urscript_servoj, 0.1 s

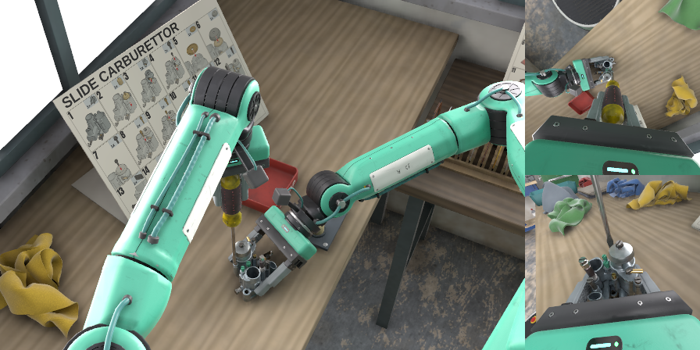R joints 73 52 -91 113 -80 20 -28, 561 -59 20, 26 85 -46, 96 -29 -1, 75. L joints 106 10 -81 82 102 -103 -142, 575 -42 257, 3 -1 -100, 59 81 1, 31. Torso joints 504. Base. Camera 139 433 1053, 40 -51 -76, -79 -61 -1
servoj([1.2711, 0.9013, -1.5969, 1.9791, -1.4007, 0.3577, -0.4963]) # right
rq_move(81) # right
servoj([1.8438, 0.1824, -1.4054, 1.4366, 1.7855, -1.7898, -2.4717]) # left
rq_move(184) # left
set_torso([0.504])
set_base([0.000, 0.000, 0.0000])

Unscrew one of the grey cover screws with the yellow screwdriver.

servoj([1.2736, 0.9011, -1.6000, 1.9799, -1.4091, 0.3561, -0.4913]) # right
rq_move(103) # right
servoj([1.8404, 0.1815, -1.4024, 1.4380, 1.7825, -1.7886, -2.5063]) # left
rq_move(255) # left
set_base([0.000, 0.000, 0.0001])
